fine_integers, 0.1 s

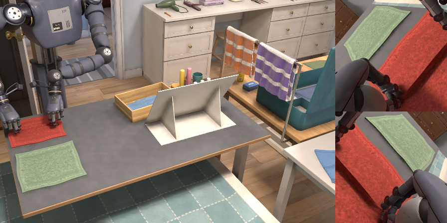R 326 -415 23, 0 0 -100, 100 -3 0, 0, tips 16 32 124, 23 48 125, 6 44 124, -10 43 56, -22 42 51. L 384 -254 23, 0 0 -100, -79 61 0, 0, tips 15 -36 125, 25 -50 126, 8 -52 126, -10 -43 56, -22 -42 51. Base. Camera 1757 -912 1004, -58 62 -53, 71 70 3
32640,-41513,2279,22523,21869,27,0,1591,3242,12392,2346,4795,12495,600,4449,12403,-1002,4297,5588,-2172,4170,5102,38360,-25421,2294,-13828,28205,38,8,1453,-3585,12522,2496,-5014,12571,752,-5171,12590,-996,-4269,5608,-2184,-4195,5075,0,0,0

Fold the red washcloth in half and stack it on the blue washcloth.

32510,-41515,3557,22515,21855,9,0,1859,6331,11070,1861,3311,11779,410,3219,11670,-1017,4350,5564,-2133,4169,5098,38396,-25305,3576,-13806,28196,44,0,1906,-7145,10853,1824,-3238,11732,424,-3599,11606,-1006,-4296,5591,-2124,-4139,5115,0,0,3
